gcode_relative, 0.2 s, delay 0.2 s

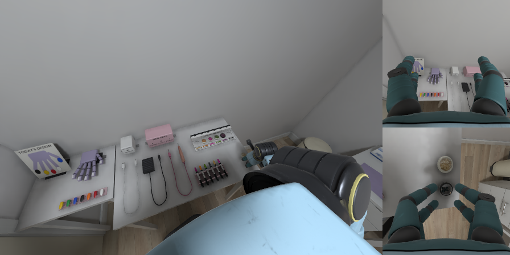R 204 -501 861, 13 -26 -96, -25 -94 22, 31, tips 19 -24 131, 19 24 131, -19 24 131, -19 -24 131. L 435 317 1331, 88 -31 -37, -27 -95 14, 112, tips 19 66 131, 19 -66 131, -19 -66 131, -19 66 131. Base. Head -33 50. Camera 115 -41 1536, 54 -35 -76, -54 -84 0

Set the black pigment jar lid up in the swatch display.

T1 G91 G1 X0.3 Y-1.6 Z-2.8 A1.6 B0.7 C0.0 S30.9
